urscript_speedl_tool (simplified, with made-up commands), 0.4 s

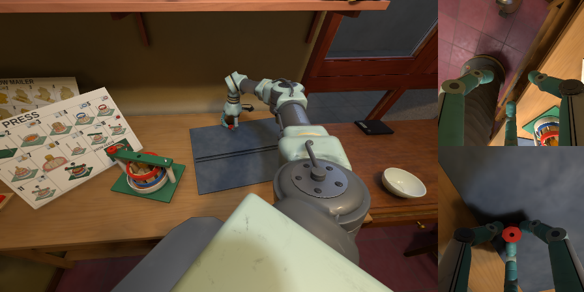R 68 558 686, 0 100 0, -63 0 -77, 30, tips 0 -22 147, 20 12 147, -20 12 147. L -531 367 -11, 0 100 0, -86 0 51, 60, tips 0 38 147, 33 -19 147, -33 -19 146. Base. Head -49 46. Camera 586, 0 72 69, 100 0 0

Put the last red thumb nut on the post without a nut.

right: speedl(in_tool([0.000, 0.000, 0.000, 0.00, 0.00, 0.00]), a=5)
right: rq_move(236)
right: set_thumb([0.000, 0.025, -0.012])
right: set_index([-0.032, -0.019, -0.018])
right: set_middle([0.031, -0.019, -0.018])
left: speedl(in_tool([0.000, 0.000, 0.000, 0.00, 0.00, 0.00]), a=5)
left: rq_move(147)
left: set_thumb([0.000, 0.000, 0.000])
left: set_index([0.000, 0.000, 0.000])
left: set_middle([0.000, 0.000, 0.000])
set_base([0.000, 0.000, 0.000])
set_head([0.00, 0.00])
